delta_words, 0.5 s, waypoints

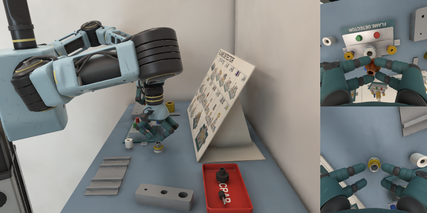R -36 380 799, 0 100 0, -91 0 42, 28, tips 19 -22 109, 19 22 109, -19 22 109, -19 -22 109. L -72 307 971, 0 100 1, 24 -1 97, 5, tips 18 8 107, 19 -13 112, -19 -6 105, -19 11 111. Base. Camera 423, -2 31 95, 100 8 0

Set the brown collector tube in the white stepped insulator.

R right 0 open 1t500500500i500500500m500500500r500500500 L down 2 near 11 tipnear 1 cw 1 close 5t500499499i500511492m500500500r500490493 B500500500
